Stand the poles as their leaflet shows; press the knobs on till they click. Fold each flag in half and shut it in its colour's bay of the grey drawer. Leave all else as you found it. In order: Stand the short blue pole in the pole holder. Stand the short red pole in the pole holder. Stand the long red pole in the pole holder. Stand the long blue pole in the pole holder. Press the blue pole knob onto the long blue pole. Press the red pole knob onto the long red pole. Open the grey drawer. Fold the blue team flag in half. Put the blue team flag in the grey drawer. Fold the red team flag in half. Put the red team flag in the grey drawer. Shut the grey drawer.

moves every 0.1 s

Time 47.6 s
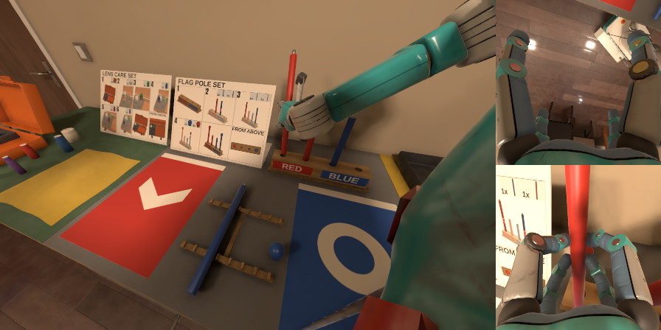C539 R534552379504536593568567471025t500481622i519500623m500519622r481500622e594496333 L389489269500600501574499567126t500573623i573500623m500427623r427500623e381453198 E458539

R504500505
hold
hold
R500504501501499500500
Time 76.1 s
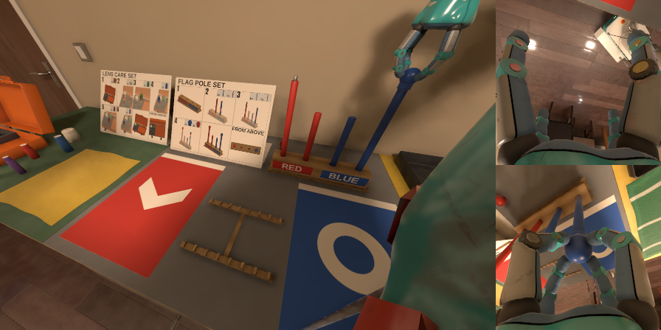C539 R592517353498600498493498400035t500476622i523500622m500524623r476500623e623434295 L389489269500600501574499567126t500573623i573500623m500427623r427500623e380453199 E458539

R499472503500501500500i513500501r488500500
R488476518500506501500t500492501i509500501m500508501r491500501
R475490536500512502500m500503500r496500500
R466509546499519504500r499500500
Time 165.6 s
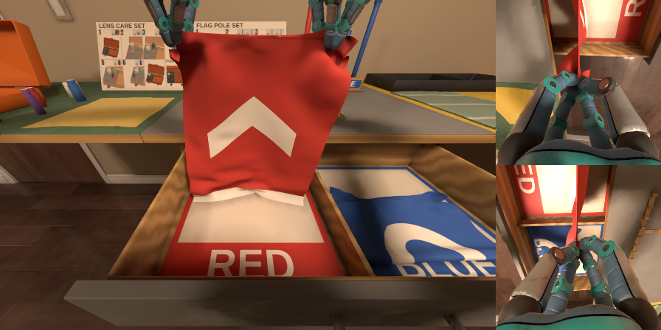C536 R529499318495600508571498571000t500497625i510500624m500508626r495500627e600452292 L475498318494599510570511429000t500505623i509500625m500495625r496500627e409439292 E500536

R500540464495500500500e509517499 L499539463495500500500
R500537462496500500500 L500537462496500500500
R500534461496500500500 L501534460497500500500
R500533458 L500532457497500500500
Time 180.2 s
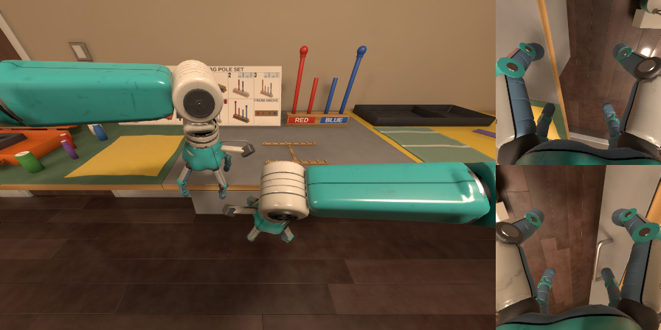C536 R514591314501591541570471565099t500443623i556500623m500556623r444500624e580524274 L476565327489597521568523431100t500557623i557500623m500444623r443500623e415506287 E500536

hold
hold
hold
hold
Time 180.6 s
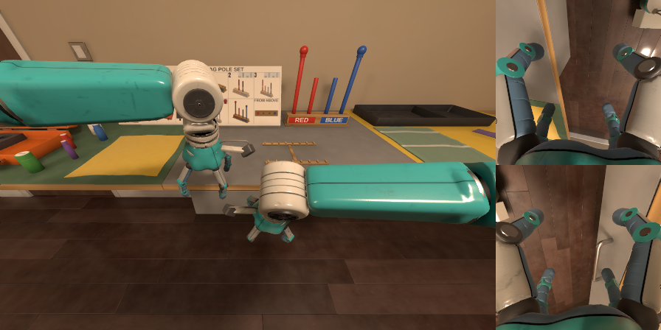C536 R514592315501591541571471565099t500443623i556500623m500556623r443500623e580524274 L476565327489597521568523431100t500557623i557500623m500443623r443500623e415506287 E500536

hold
hold
hold
hold
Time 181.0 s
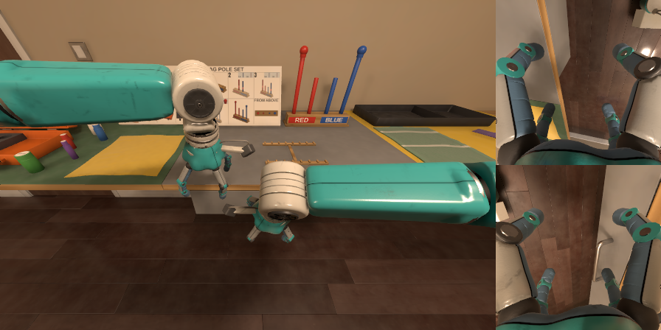C536 R514592315501591541571471564099t500443623i556500623m500556623r443500623e580524274 L476565327489597521568523431100t500557623i557500623m500443623r443500623e415506287 E500536

done
